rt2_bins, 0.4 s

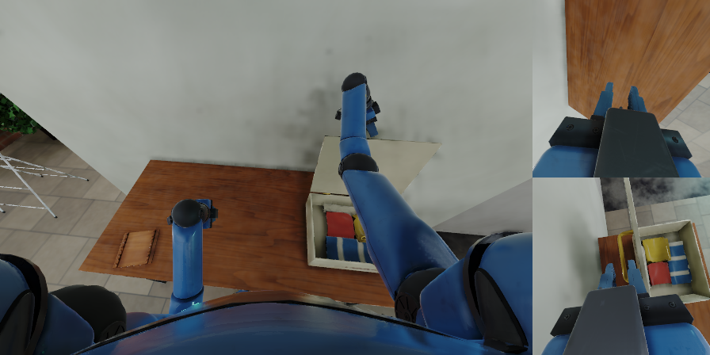R 680 -467 472, -15 -61 -78, -99 14 8, 25. L 410 198 307, 41 0 -91, -91 0 -41, 30. Base. Camera 105 -3 948, 60 -2 -80, -4 -100 0

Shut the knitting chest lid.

0 126 121 116 137 144 129 187 128 128 128 128 128 128 175 128 128 128
